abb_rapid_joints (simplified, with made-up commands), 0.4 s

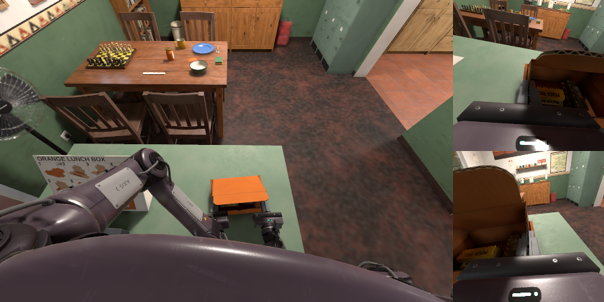R joints 11 27 -99 67 76 -8 54, 395 -120 106, 97 18 -17, 17 -98 -4, 2. L joints 53 7 -142 89 -19 -103 170, 351 94 112, 90 20 -40, 23 -97 4, 2. Torso joints 931. Base. Camera 124 8 851, 56 7 -83, 13 -99 0
T_ROB_R: MoveAbsJ [10.7,27.0,-99.3,67.4,76.3,-8.5,54.0], v10, fine, tool0;
T_ROB_R: g_MoveTo 2.0;
T_ROB_L: MoveAbsJ [53.2,7.0,-141.9,89.3,-18.7,-103.0,170.4], v10, fine, tool0;
T_ROB_L: g_MoveTo 2.0;
Set_torso [931.5];
Set_base [0.0,0.0,0.0];

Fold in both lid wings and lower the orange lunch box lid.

T_ROB_R: MoveAbsJ [10.9,27.2,-99.3,68.0,75.9,-9.1,53.3], v10, fine, tool0;
T_ROB_R: g_MoveTo 18.0;
T_ROB_L: MoveAbsJ [53.5,7.1,-141.9,89.5,-18.8,-102.1,170.4], v10, fine, tool0;
T_ROB_L: g_MoveTo 0.3;
